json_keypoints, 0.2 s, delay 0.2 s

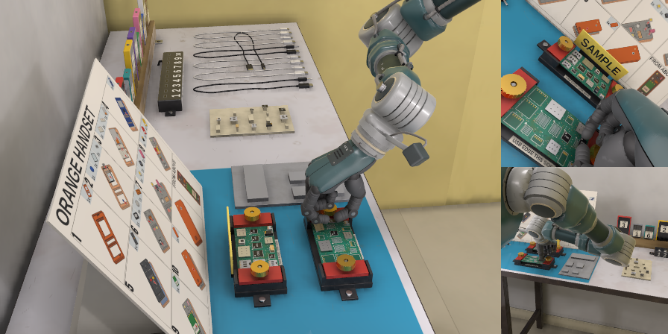R 448 6 28, 1 0 -100, 100 8 1, 1, tips 18 34 107, 19 56 108, 6 43 70, -10 41 62, -21 40 56. Base. Camera 631 740 616, -7 -84 -54, -100 9 -2
{"arm": {"points": [447.0, 5.9, 147.7, 437.9, 5.5, 27.6, 458.4, 7.1, 27.8], "thumb": [17.7, 34.2, 106.7], "index": [18.6, 56.0, 107.9], "middle": [6.4, 43.3, 69.7], "ring": [-9.8, 40.7, 62.3], "little": [-21.1, 40.2, 55.8]}, "base": [0.0, 0.0, 0.000]}

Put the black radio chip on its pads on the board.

{"arm": {"points": [447.1, 5.8, 140.1, 438.2, 5.5, 20.1, 458.1, 6.9, 20.2], "thumb": [17.8, 35.5, 106.2], "index": [19.4, 54.5, 106.6], "middle": [6.4, 43.4, 70.0], "ring": [-9.8, 40.8, 62.4], "little": [-20.7, 40.2, 55.8]}}
